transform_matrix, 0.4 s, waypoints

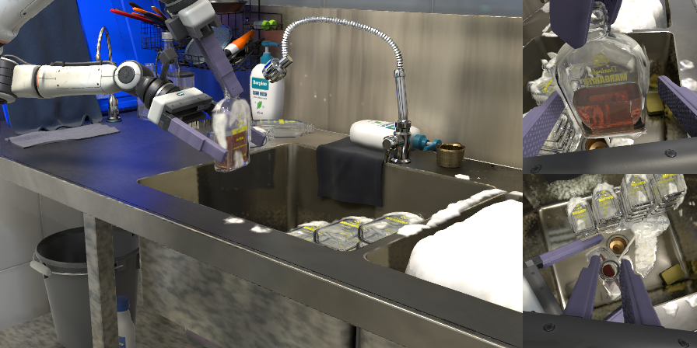R 552 -264 439, 43 -19 -88, -41 -91 0, 26. L 555 -281 334, 24 -88 -41, -97 -26 0, 122. Camera -326 -1219 646, 68 68 -27, 71 -71 0
right matrix: 0.806 -0.406 0.431 0.552 -0.356 -0.914 -0.195 -0.264 0.473 0.004 -0.881 0.439; gripper: 0.026
left matrix: 0.103 -0.965 0.240 0.555 -0.395 -0.261 -0.881 -0.281 0.913 -0.004 -0.409 0.334; gripper: 0.122

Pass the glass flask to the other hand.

right matrix: 0.806 -0.405 0.432 0.551 -0.355 -0.914 -0.195 -0.264 0.474 0.003 -0.881 0.440; gripper: 0.000
left matrix: 0.103 -0.965 0.240 0.555 -0.396 -0.261 -0.880 -0.284 0.912 -0.004 -0.409 0.333
